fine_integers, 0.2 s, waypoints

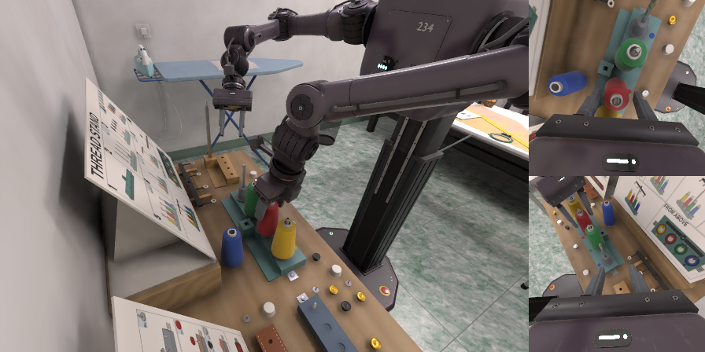R 514 -190 196, 31 59 -74, 89 -46 0, 43. L 518 59 113, 6 -20 -98, -96 -27 -1, 60. Base. Camera 766 429 539, -42 -69 -60, -88 48 7
51368,-18966,19623,-22455,-13710,-8610,4330,51760,5941,11285,23940,-18182,2617,6014,0,0,0

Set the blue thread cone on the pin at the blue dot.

51343,-18975,19644,-22456,-13713,-8613,4330,51681,6319,13203,23939,-18170,2659,6014,-13,-20,1
